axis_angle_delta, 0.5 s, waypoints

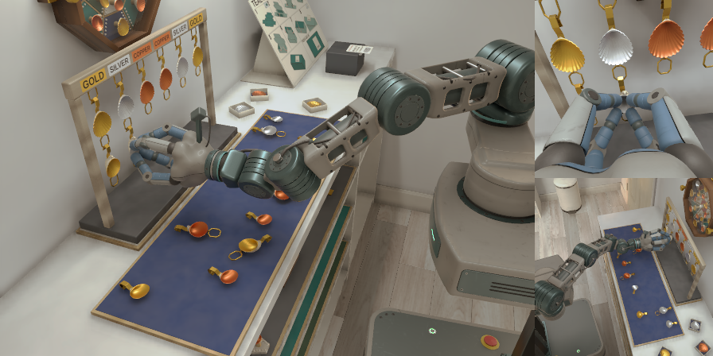R 751 54 144, 99 -13 -1, -8 -59 -80, 16, tips 0 -17 157, 19 0 157, 0 18 157, -18 0 157. Base. Camera 287 772 631, 22 -79 -57, -97 -26 -2

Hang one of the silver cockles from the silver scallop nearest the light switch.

position: 0.0 0.0 0.0; rotation: -0.47 -0.20 0.86 0.9; gripper: 3.0; thumb: 0.0 -0.7 0.1; index: 0.6 0.0 0.1; middle: 0.0 0.7 0.1; ring: -0.7 0.0 0.1
base: 0.0 0.0 0.0
